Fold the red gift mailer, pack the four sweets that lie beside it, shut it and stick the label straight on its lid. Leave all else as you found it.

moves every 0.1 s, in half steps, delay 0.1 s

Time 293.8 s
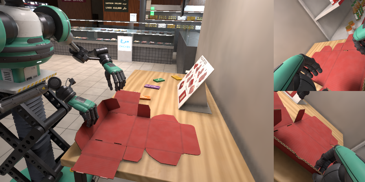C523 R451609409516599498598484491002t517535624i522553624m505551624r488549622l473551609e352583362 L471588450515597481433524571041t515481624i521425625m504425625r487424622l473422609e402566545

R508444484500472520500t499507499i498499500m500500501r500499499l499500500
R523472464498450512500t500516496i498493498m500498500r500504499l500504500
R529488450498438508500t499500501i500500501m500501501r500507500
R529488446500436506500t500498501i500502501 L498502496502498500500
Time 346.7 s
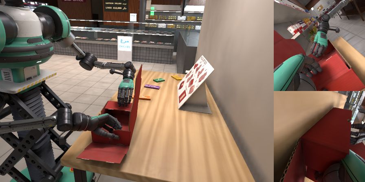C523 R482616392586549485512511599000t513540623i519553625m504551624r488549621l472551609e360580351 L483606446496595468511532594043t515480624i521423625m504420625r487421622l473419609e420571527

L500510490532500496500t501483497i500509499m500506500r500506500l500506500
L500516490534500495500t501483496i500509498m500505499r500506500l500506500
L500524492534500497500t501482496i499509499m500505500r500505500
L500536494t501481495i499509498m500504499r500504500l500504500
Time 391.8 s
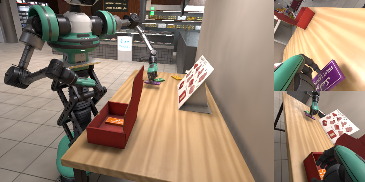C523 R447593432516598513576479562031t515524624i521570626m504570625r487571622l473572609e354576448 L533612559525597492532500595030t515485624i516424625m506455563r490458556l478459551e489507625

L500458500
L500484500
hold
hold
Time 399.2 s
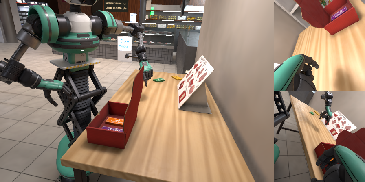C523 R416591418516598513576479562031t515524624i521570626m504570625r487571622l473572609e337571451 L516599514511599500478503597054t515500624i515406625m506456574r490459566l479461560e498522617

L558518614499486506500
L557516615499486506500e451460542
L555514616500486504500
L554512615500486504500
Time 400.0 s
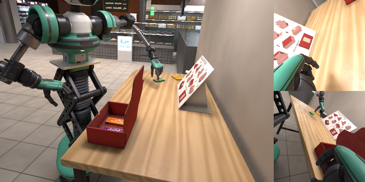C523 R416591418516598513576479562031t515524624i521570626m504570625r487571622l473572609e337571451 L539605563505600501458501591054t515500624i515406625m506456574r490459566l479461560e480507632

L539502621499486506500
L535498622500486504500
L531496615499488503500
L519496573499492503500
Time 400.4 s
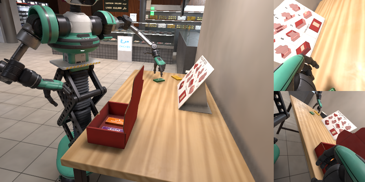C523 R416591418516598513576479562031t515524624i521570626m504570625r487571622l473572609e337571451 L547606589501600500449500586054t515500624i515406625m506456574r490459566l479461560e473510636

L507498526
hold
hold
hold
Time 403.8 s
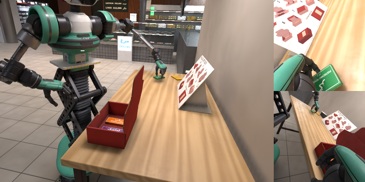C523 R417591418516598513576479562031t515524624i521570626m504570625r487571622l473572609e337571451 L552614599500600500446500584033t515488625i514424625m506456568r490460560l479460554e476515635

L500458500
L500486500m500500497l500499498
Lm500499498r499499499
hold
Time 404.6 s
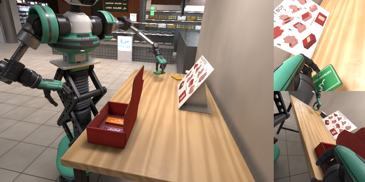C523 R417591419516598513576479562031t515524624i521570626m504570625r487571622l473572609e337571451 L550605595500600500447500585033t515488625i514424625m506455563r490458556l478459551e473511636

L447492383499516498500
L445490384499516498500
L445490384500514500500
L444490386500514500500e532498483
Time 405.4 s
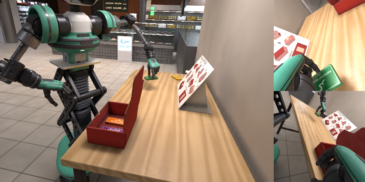C523 R416591418516598513576479562031t515524624i521570626m504570625r487571622l473572609e337571451 L527602547502600501467500594033t515488625i514424625m506455563r490458556l478458551e483508630

L444488386499512498500
L444488386499512498500
L444488386500512500500
L444488386499512498500
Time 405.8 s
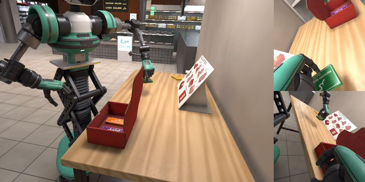C523 R416591418516598513576479562031t515524624i521570626m504570625r487571622l473572609e337571451 L515599522502600501476500597033t515488625i514424625m506455563r490458556l478458551e494518622

L444490386499512498500e554558415
L446492385499514498500
L448490384499514498500
L448492384499512498500
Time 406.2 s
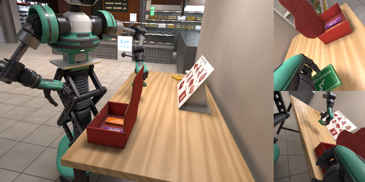C523 R416591418516598513576479562031t515524624i521570626m504570625r487571622l473572609e337571451 L503597498503600500485500599033t515488625i514424625m506455563r490458556l478458551e505530604

L449492386499512498500
L449494386499512498500e516534377
L451494382499514498500e508524375
L454498383499514498500e496520376
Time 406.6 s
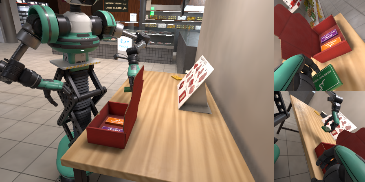C523 R417592418516598513576479562031t515524624i521570626m504570625r487571622l473572609e337571451 L492596473504600500494500600033t515488625i514424625m506455563r490458556l478458551e511540580

L456498382499512498500
L460500381499512498500
L462504380499514498500
L465506378498514497500
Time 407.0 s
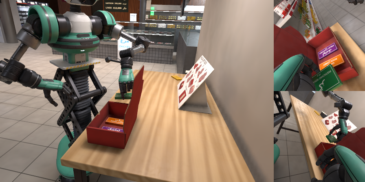C523 R416591418516598513576479562031t515524624i521570626m504570625r487571622l473572609e337571451 L483596448505600501504499600033t515488625i514424625m506455563r490458556l478458551e508544553

L470510378498514497500t500473495i504527493r500499500
L477512378496514498500
L483518384496514498500
L490538415499510498500e428488420
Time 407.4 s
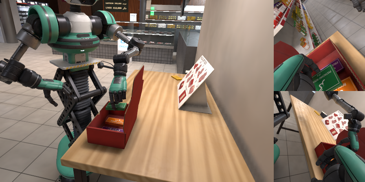C523 R416592418516598513576479562031t515524624i521570626m504570625r487571622l473572609e337571451 L476598422506600500515499599033t514488624i515424625m506455563r490457556l478458551e496544528

L497558453497506499500e448494450
L506572482e465510477
L505576497
L506564501
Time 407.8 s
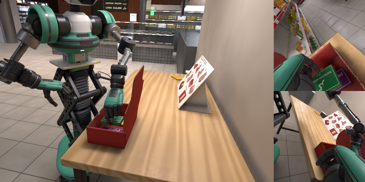C523 R416592418516598513576479562031t515524624i521570626m504570625r487571622l473572609e337571451 L474609409506600499520499598033t513488624i515424625m506455563r490457556l478458551e483543515

L504548502t502479497i502520496
L503526501t501493499i501507499
Lt500501500i500499500
Lt500501500i500499500
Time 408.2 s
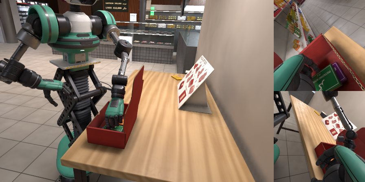C523 R416592418516598513576479562031t515524624i521570626m504570625r487571622l473572609e337571451 L475619409506600499520500598034t513489624i515424625m506455563r490457556l478458551e478547514

Lt500501500i500498500
L501500502t500502500i500498500
Lt500505500i500493500m500500502r500501501l500501501
Lt501506500i500491500m500501506r500501502l501503503
Lt502502500m500500506r500502506l500501504
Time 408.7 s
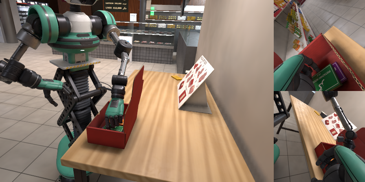C523 R416592418516598513576479562031t515524624i521570626m504570625r487571622l473572609e337571451 L475619409507600498520500598040t513492624i515419625m506455564r490457556l478458551e478547514

Lm500500506r500501504l501502504
L500492500m500500505l501501505
L500456500m500501504r500502503
L500418500r500502503l500500503
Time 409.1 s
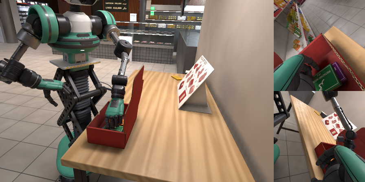C523 R416592418516598513576479562031t515524624i521570626m504570625r487571622l473572609e337571451 L475619409507600498520500598045t515495624i515413625m506456571r490459561l479461556e479547514

L500396500m500500501r500501503
L500402500502500499500l500500501
L501438502r500499501
Lr500499501
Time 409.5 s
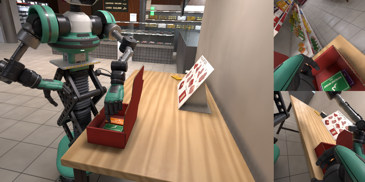C523 R417591418516598513576479562031t515524624i521570626m504570625r487571622l473572609e337571451 L475600409507600498520500598045t515495624i515412625m506457574r490461565l479461559e486540516

L500498500r500499501
hold
L500498507500498500500t500502500i500497500e510494505
L502496546498488501500t500506500i500494500e547496542
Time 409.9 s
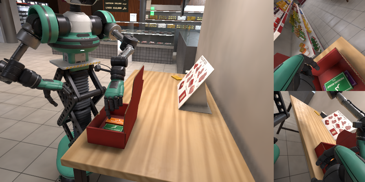C523 R416592418516598513576479562031t515524624i521570626m504570625r487571622l473572609e337571451 L475597409507600499520500598045t515495624i515412625m506456574r490460566l479461559e487539516

L509492588498478501500
L516490614499472503500
L521490626499470503500
L526494627501468502500
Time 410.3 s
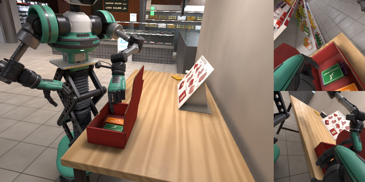C523 R416592418516598513576479562031t515524624i521570626m504570625r487571622l473572609e337571451 L477596424507600499506501600053t515500624i515407625m506456574r490460566l479461559e500539530

L532496626501466502500e545502608
L539500621502466503500e536498609
L546502622502466503500e526498611
L553504620501466502500e515494613
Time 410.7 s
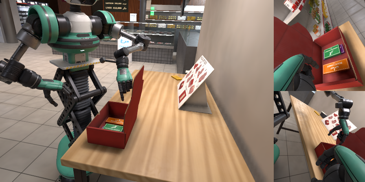C523 R416592418516598513576479562031t515524624i521570626m504570625r487571622l473572609e337571451 L483595451506600499482502598054t515500624i515407625m506456574r490460566l479461559e510540554

L556504618501466502500e506488613
L559508616501466502500e498484611
L562510612501466502500e491480611
L568510611501466502500e483474606
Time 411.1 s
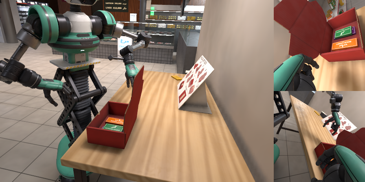C523 R416591418516598513576479562031t515524624i521570626m504570625r487571622l473572609e337571451 L495595476505600500458502591054t515500624i515407625m506456574r490460566l479461559e512538579

L571510609501466502500e476468602
L573512608501468502500e470464596
L574512605501468502500e466460586
L575514604501466502500
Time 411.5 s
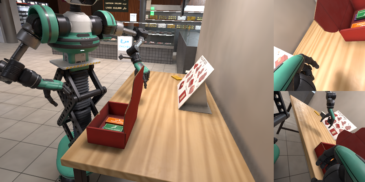C523 R417591418516598513576479562031t515524624i521570626m504570625r487571622l473572609e337571451 L509598499503600500438502578054t515500624i515407625m506456574r490460566l479461559e507531601

L577512603500466500500
L579514602500468500500
L581512601500468500500
L578512600501468502500
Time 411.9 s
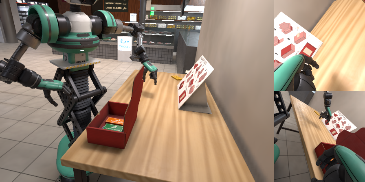C523 R416592418516598513576479562031t515524624i521570626m504570625r487571622l473572609e337571452 L526601521502600501420502561054t515500624i515407625m506456574r490460566l479461559e499523616

L578512600501468502500
L579512602500470500500
L581510601500470500500
L579510602500468500500
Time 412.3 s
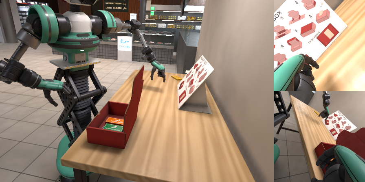C523 R416592418516598513576479562031t515524624i521570626m504570625r487571622l473572609e337571452 L543603542501600501409501541054t515500624i515407625m506456574r490460566l479461559e492516623

L577508603500468500500
L577506603500468500500e488496512
L574506602500470500500
L573504603500470500500
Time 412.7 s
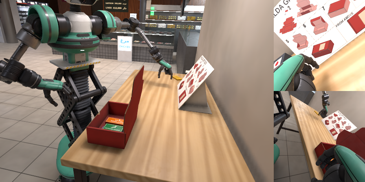C523 R416592418516598513576479562031t515524624i521570626m504570625r487571622l473572609e337571451 L559605564500600501402500518054t515500624i515407625m506456574r490460566l479461559e489513626

L570504607502470499500
L570502607502470499500
L569500608500470500500
L565498610499468498500
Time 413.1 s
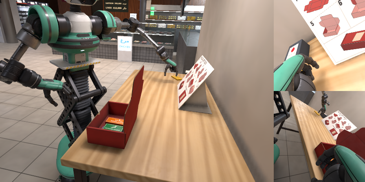C523 R416591418516598513576479562031t515524624i521570626m504570625r487571622l473572609e337571451 L575606587500600501400500496054t515500624i515407625m506456574r490460566l479461559e489514626

L563496611499470498500
L560494613500470500500
L556492614500470500500
L539494582502478499500
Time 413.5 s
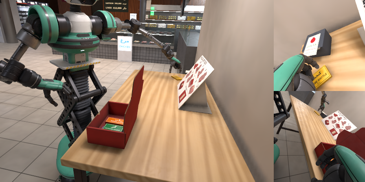C523 R416591418516598513576479562031t515524624i521570626m504570625r487571622l473572609e337571451 L588606611500600500403499474054t515500624i515407625m506456574r490460566l479461559e492516623

L516496534
hold
hold
L508538502500502500500t500499500i500501500
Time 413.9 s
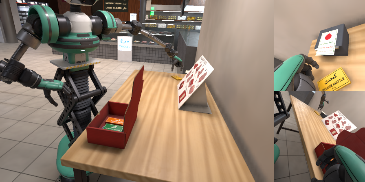C523 R417591418516598513576479562031t515524624i521570626m504570625r487571622l473572609e337571451 L593605621500600500406500465054t515500624i515407625m506456574r490460566l479461559e494519621

L516576507500504500500t500497500i500503500
L515580502t500488501i500512501m500500498r500500499l500500499
L508558502502502499500t500498500i500502500m500500501r500500501l500500501
L503542501m500500501r500500501l500500501
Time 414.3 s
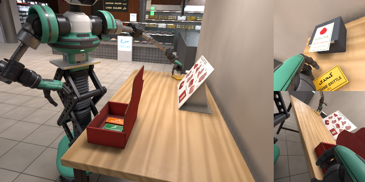C523 R417591418516598513576479562031t515524624i521570626m504570625r487571622l473572609e337571451 L595616622500600500406499467047t515496625i515411626m506456573r490460565l479461559e499526616

L500534500
L500520500
L500508500
hold
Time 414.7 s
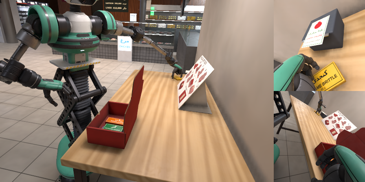C523 R416591418516598513576479562031t515524624i521570626m504570625r487571622l473572609e337571451 L596623622500600500406500467048t515497624i515410625m506456574r490460566l478461560e500531612

hold
L500502500t500495500i500505500
L500498500
L500498500t500495500i500505500
L500498500t500495500i500505500
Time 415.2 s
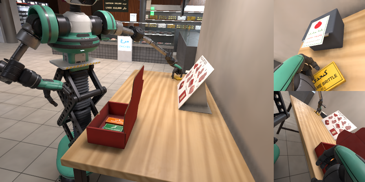C523 R416592418516598513576479562031t515524624i521570626m504570625r487571622l473572609e337571451 L596623622500600500406500467044t515494624i515413625m506456574r490460566l478461560e500531612

Lt500495500i500505500
Li500505500
Lt500496500i500505500
Li500505500
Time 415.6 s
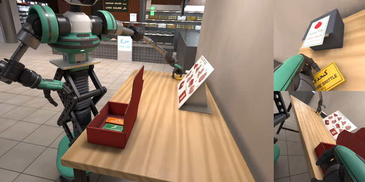C523 R416591418516598513576479562031t515524624i521570626m504570625r487571622l473572609e337571451 L596623622500600500406500467036t515489624i515419625m506456574r490460566l478461560e500530612

Lt501500500i500501500
Lt501490499i501510499m500500498r500500498l501500498
Lt501480498i502519497m500500497r500500497l501500497
Lt501474495i502525494m500500497
L500498500m500500497r500500497l501500497
L497488499t502473495i503527494m500500497r500500497
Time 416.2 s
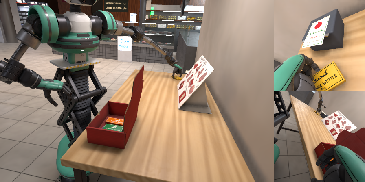C523 R416591418516598513576479562031t515524624i521570626m504570625r487571622l473572609e337571451 L596623622500600500406500467032t515486624i515422625m506456572r490460564l479461557e500530612

L494476499m500500497l501500497
L490456495m500500497r500500497
L485440491t501472494m500500497l500500498
L486430492m500500497r499500497l500499498
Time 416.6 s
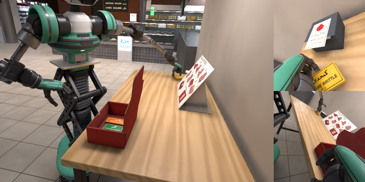C523 R417591418516598513576479562031t515524624i521570626m504570625r487571622l473572609e337571451 L595618621500600501406500467032t515487624i515423625m506456568r491460560l480461554e498526616

L489432493
L493454497m500499497r500499498l500499499
hold
hold
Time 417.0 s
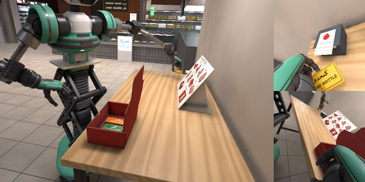C523 R416591418516598513576479562031t515524624i521570626m504570625r487571622l473572609e337571451 L592605620500600501406501467032t514486624i515422625m506456564r490460558l479460552e494518622

Lt503473494r499499499l500499499
hold
hold
R500494500 L500492500r500498499
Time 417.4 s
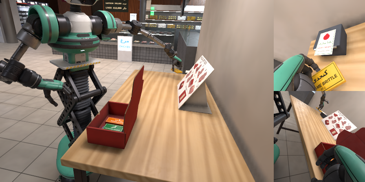C523 R417591418516598513576479562031t515524624i521570626m504570625r487571622l473572609e337571451 L593605620500600500406500467032t515486624i515422625m506455563r490459557l479459551e494518622

R500480500e492474495 L502480499e498482501
R499466498e489452493 L502464499e498468501
R499462498e490446495 L500460500e500462500
R498474501e492460498 L497472499e500472500
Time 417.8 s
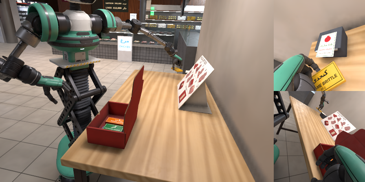C523 R417587418516598513576479562031t515524624i521570626m504570625r487571622l473572609e335566450 L593601620500600500406500467032t515486624i515422625m506455563r490457556l478459551e494515622

Re494478499
hold
hold
hold
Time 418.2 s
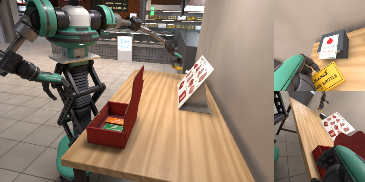C523 R416584419516598513576479562031t515524624i521570626m504570625r487571622l473572609e334560450 L592598620500600500406500467032t515486624i515422625m506455563r490457556l478459551e494511622

hold
hold
B500496503
B501488509
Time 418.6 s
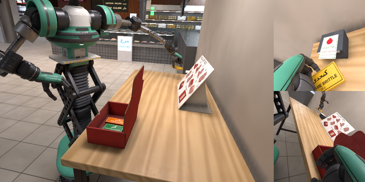C523 R416584418516598513576479562031t515524624i521570626m504570625r487571622l473572609e334561450 L593598620500600500406500467032t515486624i515422625m506455563r490457556l478459551e494511622

B503479516
B504471522
B505463528
B506456533
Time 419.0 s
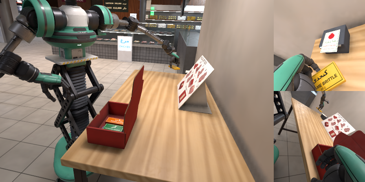C523 R417584413515598514573479565031t515524624i521570626m504570625r487571622l473572609e333561440 L585598622500600500407500463032t515486624i515422625m506455563r490457556l478459551e485511619

B507450538
B507444542
L499498498 B508440545
B509437547
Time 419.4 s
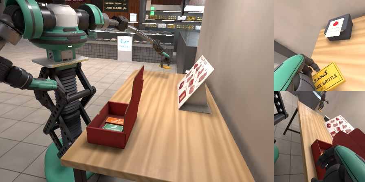C523 R419584398514598515566479573031t515524624i521570626m504570625r487571622l473572609e333561416 L562598623500600500412500453032t515486624i515422625m506455563r490457556l478459551e464511610

B510436549
B509435549
B509436548
B509438547
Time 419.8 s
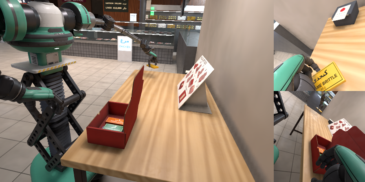C523 R424584377512598517555479581031t515524624i521570626m504570625r487571622l473572609e336561384 L533598622500600500419500441032t515486624i515422625m506455563r490457556l478459551e438511595

B509442544
B507446541
B506451537
B506457532
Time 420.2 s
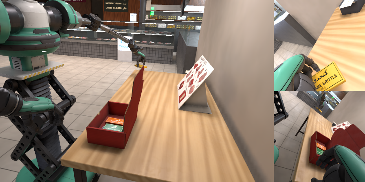C523 R431584360509598519543479588031t515524624i521570626m504570625r487571622l473572609e343561355 L508597616500600501428500431032t515486624i515422625m506455563r490457556l478459551e417511577

B505465526
B503473520
B502482514
B501491507
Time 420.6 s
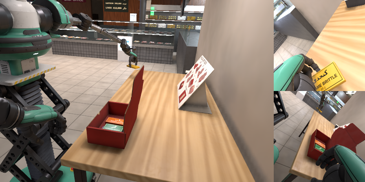C523 R436584350508598520536479591031t515524624i521570626m504570625r487571622l473572609e349561338 L492597611500600501434501425032t515486624i515422625m506455563r490457556l478459551e405511565

hold
hold
hold
hold
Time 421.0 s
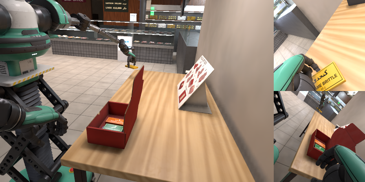C523 R437584349508598519535479591031t515524624i521570626m504570625r487571622l473572609e350561335 L490598611500600500434500424032t515486624i515422625m506455563r490457556l478459551e403511564

hold
hold
hold
L500500492500504500500
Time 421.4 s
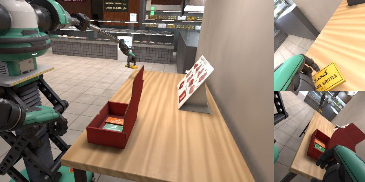C523 R437584349508598520535479591031t515524624i521570626m504570625r487571622l473572609e350561335 L490598611500600500434500424032t515486624i515422625m506455563r490457556l478459551e403511564

L496504448500524500500
L493506398500548500500
L490504372500560500500
L490502368500564500500
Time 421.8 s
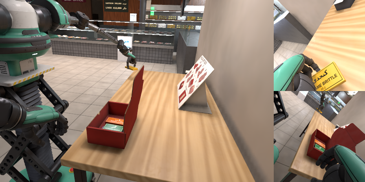C523 R437584349507598519535479591031t515524624i521570626m504570625r487571622l473572609e350561335 L489599601500600501422500437032t515486624i515422625m506455563r490457556l478459551e399508565

L492500370498566502500
L494498370498568502500
L494496372498568500500
L496494372498568500500
